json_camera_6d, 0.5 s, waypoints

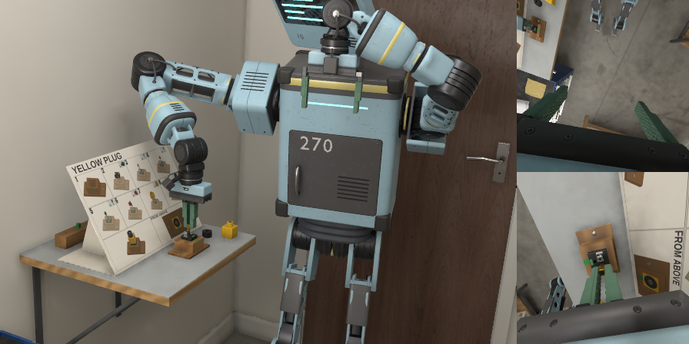R -191 143 1785, -4 96 28, -90 -16 42, 9. L 167 -156 1489, -5 96 27, 96 13 -27, 110. Base. Camera 714, 5 -96 -27
{"right": {"position": [-0.191, 0.143, 1.785], "rotation": [-0.444, 0.231, -0.866, -0.895, -0.157, 0.417], "gripper": 0.009}, "left": {"position": [0.167, -0.156, 1.489], "rotation": [0.290, -0.244, 0.925, 0.956, 0.128, -0.265], "gripper": 0.110}, "base": [0.000, 0.000, 0.000]}

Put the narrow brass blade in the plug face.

{"right": {"position": [-0.192, 0.160, 1.789], "rotation": [-0.437, 0.232, -0.869, -0.899, -0.156, 0.410], "gripper": 0.000}, "left": {"position": [0.167, -0.156, 1.489], "rotation": [0.290, -0.244, 0.925, 0.956, 0.128, -0.266], "gripper": 0.110}, "base": [0.000, 0.000, 0.000]}
